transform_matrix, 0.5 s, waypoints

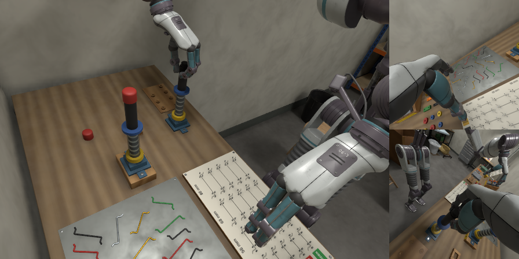R 488 -362 228, -1 -1 -100, -24 97 -1, 15, tips 18 41 152, 34 80 155, 9 72 152. L 584 143 256, 0 0 -100, -100 0 0, 119, tips 21 13 152, 30 -130 154, 6 -130 154. Base. Camera 874 216 644, -46 -56 -69, -83 55 11
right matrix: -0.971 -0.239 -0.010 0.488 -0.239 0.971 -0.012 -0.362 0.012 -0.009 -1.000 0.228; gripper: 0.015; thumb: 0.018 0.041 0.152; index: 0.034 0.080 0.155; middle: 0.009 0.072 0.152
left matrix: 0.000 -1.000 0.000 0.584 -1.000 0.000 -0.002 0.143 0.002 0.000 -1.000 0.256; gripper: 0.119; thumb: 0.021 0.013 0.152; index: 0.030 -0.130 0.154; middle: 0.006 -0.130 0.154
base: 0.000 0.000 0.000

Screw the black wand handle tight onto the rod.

right matrix: -0.875 0.484 0.000 0.487 0.484 0.875 -0.002 -0.363 -0.001 -0.002 -1.000 0.229; gripper: 0.000; thumb: 0.025 0.044 0.152; index: 0.033 0.072 0.153; middle: 0.009 0.074 0.153
left matrix: 0.001 -1.000 0.000 0.584 -1.000 -0.001 0.000 0.143 0.000 0.000 -1.000 0.256
